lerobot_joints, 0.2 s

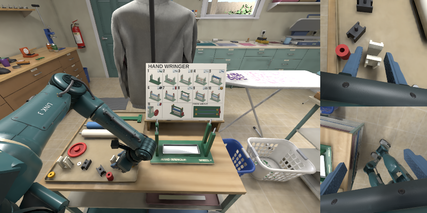R joints 118 72 -90 122 -68 108 -83, 337 -300 355, 0 0 -100, -69 -72 0, 110. L joints 90 36 -134 115 68 -96 0, 330 319 54, -5 71 -71, 100 7 -1, 42. Torso joints 436. Base. Head 21 36. Camera 111 32 579, 75 29 -59, 36 -93 0
{"right_j1.pos": 118.1, "right_j2.pos": 71.6, "right_j3.pos": -90.1, "right_j4.pos": 121.7, "right_j5.pos": -67.8, "right_j6.pos": 107.6, "right_j7.pos": -82.7, "right_grip.pos": 100, "left_j1.pos": 89.6, "left_j2.pos": 36.1, "left_j3.pos": -133.6, "left_j4.pos": 114.7, "left_j5.pos": 68.3, "left_j6.pos": -96.3, "left_j7.pos": 0.1, "left_grip.pos": 38, "t1.pos": 435.6, "forward.pos": 0.0, "left.pos": 0.0, "turn_left.pos": 0.0, "pan.pos": 21.4, "tilt.pos": 36.5}

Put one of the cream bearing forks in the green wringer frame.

{"right_j1.pos": 118.1, "right_j2.pos": 71.6, "right_j3.pos": -90.1, "right_j4.pos": 121.6, "right_j5.pos": -67.8, "right_j6.pos": 107.6, "right_j7.pos": -82.7, "right_grip.pos": 100, "left_j1.pos": 89.6, "left_j2.pos": 36.1, "left_j3.pos": -133.6, "left_j4.pos": 114.7, "left_j5.pos": 68.4, "left_j6.pos": -96.3, "left_j7.pos": 0.1, "left_grip.pos": 2, "t1.pos": 435.6, "forward.pos": -0.3, "left.pos": 0.1, "turn_left.pos": 0.0, "pan.pos": 21.4, "tilt.pos": 36.5}
